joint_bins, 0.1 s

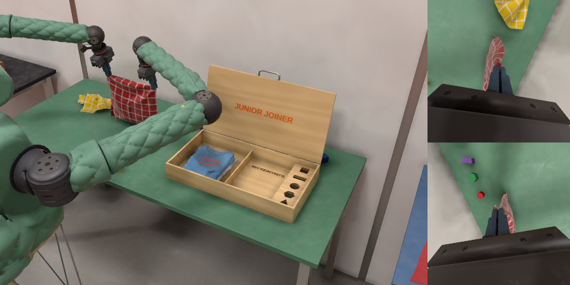R joints 99 28 -87 96 85 -90 -24, 841 -15 276, 24 1 -97, -97 -3 -24, 2. L joints 124 45 -121 102 100 -71 -36, 831 254 276, 24 1 -97, 97 3 24, 2. Torso joints 602. Base. Camera -533 -1178 1172, 70 43 -56, 52 -85 0

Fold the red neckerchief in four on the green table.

127 130 127 135 126 128 133 10 129 131 127 136 123 130 133 11 129 128 128 128
